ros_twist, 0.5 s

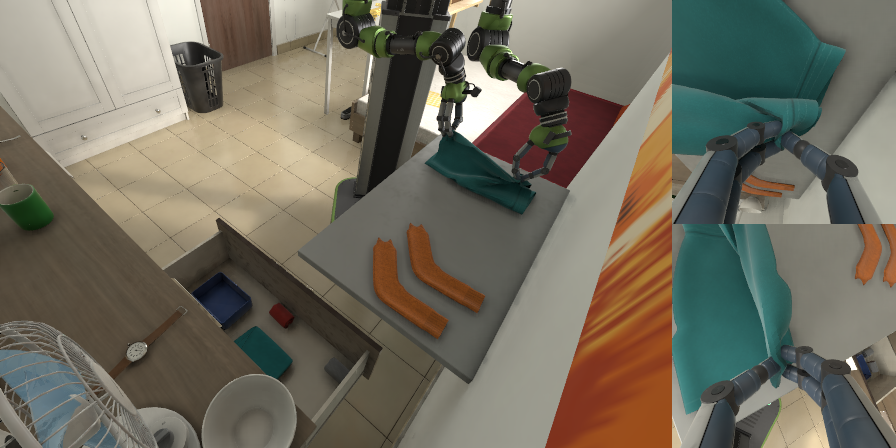R 384 110 961, 49 3 -87, 57 -77 30, 0, tips 0 -11 144, 12 3 147, -12 3 146. L 548 300 940, 29 -25 -92, 55 83 -5, 0, tips 0 5 144, 12 -10 146, -12 -9 147. Base. Camera 1318 -200 1487, -68 -1 -73, -8 99 7

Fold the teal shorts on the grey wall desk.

right_twist: {linear: {x: -0.035, y: 0.024, z: -0.045}, angular: {x: -0.11, y: 0.04, z: 0.10}}
right_gripper: {position: 0.000}
right_thumb: {thumb_x: 0.000, thumb_y: 0.000, thumb_z: 0.000}
right_index: {index_x: 0.000, index_y: 0.000, index_z: 0.000}
right_middle: {middle_x: 0.000, middle_y: 0.000, middle_z: 0.000}
left_twist: {linear: {x: -0.021, y: 0.015, z: -0.030}, angular: {x: -0.11, y: -0.09, z: 0.02}}
left_gripper: {position: 0.000}
left_thumb: {thumb_x: 0.000, thumb_y: 0.000, thumb_z: 0.000}
left_index: {index_x: 0.000, index_y: 0.000, index_z: 0.000}
left_middle: {middle_x: 0.000, middle_y: 0.000, middle_z: 0.000}
cmd_vel: {linear: {x: 0.000, y: 0.000}, angular: {z: 0.000}}
